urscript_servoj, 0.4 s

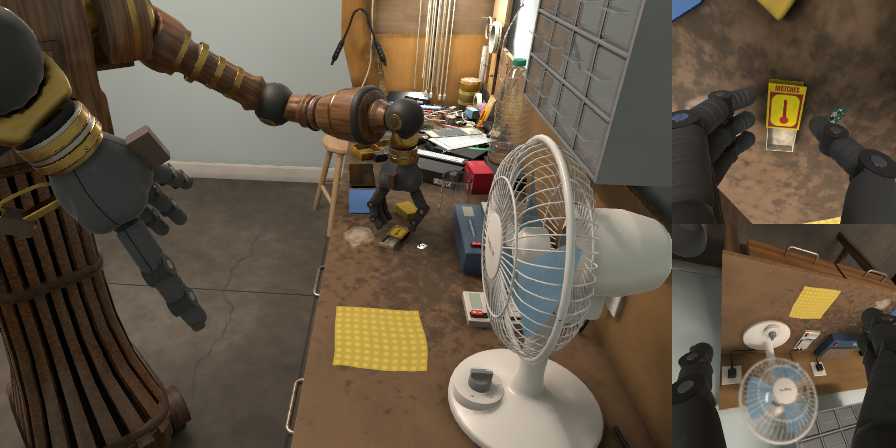R joints 80 -12 32 27 -103 -136, 748 21 315, 3 49 -87, -92 36 17, 126, tips 0 -76 145, 23 74 146, 0 74 146, -23 102 129. L joints 17 53 77 -130 98 10, 498 610 41, 1 1 -100, 94 35 1, 49, tips 0 32 145, 23 -33 147, 0 -34 147, -23 -34 147. Torso joints 688. Camera 1175 -144 596, -67 56 -49, 64 77 1
servoj([1.4044, -0.2170, 0.5646, 0.4701, -1.7937, -2.3718]) # right
rq_move(0) # right
set_thumb([0.000, -0.076, 0.145]) # right
set_index([0.023, 0.074, 0.146]) # right
set_middle([0.000, 0.074, 0.146]) # right
set_ring([-0.023, 0.102, 0.129]) # right
servoj([0.3019, 0.9166, 1.3393, -2.2730, 1.7164, 0.1679]) # left
rq_move(157) # left
set_thumb([0.000, 0.032, 0.145]) # left
set_index([0.023, -0.033, 0.147]) # left
set_middle([0.000, -0.034, 0.147]) # left
set_ring([-0.023, -0.034, 0.147]) # left
set_torso([0.688])

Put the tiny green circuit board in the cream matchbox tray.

servoj([1.4035, -0.2168, 0.5663, 0.4705, -1.7944, -2.3716]) # right
set_thumb([0.000, -0.075, 0.145]) # right
set_ring([-0.023, 0.102, 0.130]) # right
servoj([0.3127, 0.9364, 1.3592, -2.2526, 1.7428, 0.1792]) # left
rq_move(161) # left
set_thumb([0.000, 0.033, 0.145]) # left
set_index([0.023, -0.031, 0.147]) # left
set_middle([0.000, -0.032, 0.147]) # left
set_ring([-0.023, -0.031, 0.147]) # left
